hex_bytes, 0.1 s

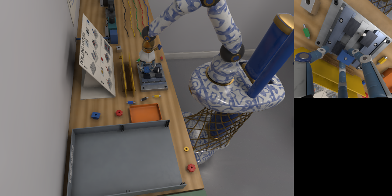R 57 835 861, 1 100 9, 19 8 -98, 47, tips 0 -48 147, 22 11 153, -19 9 152. Base. Camera 910, 6 79 61, 100 -7 0

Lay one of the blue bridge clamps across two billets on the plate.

7FD804835800800800C5D800800800800800800800800800800800800
